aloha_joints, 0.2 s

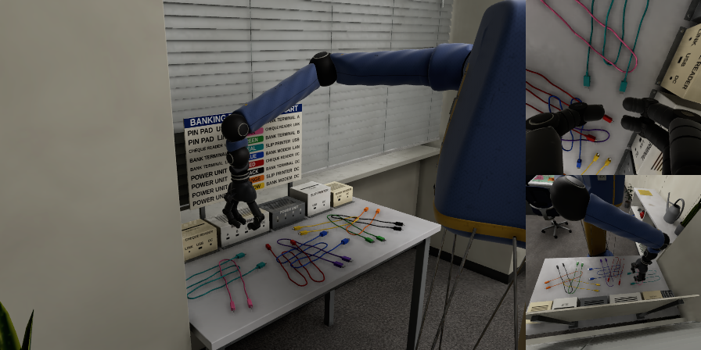R joints 91 20 -114 89 -72 0 172, 785 -77 127, -2 -9 -100, 98 -21 0, 25, tips 0 -25 159, 15 23 160, -15 23 160. Torso joints 856. Camera 118 1081 721, 44 -85 -29, -89 -45 -2
[1.585, 0.345, -1.981, 1.556, -1.261, -0.001, 2.994, 0.16, 0.000, -0.025, 0.159, 0.015, 0.023, 0.160, -0.015, 0.023, 0.160, 0.856]

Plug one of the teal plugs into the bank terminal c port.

[1.498, 0.376, -1.887, 1.508, -1.320, -0.071, 3.028, 0.16, 0.000, -0.025, 0.158, 0.015, 0.023, 0.160, -0.015, 0.023, 0.160, 0.857]
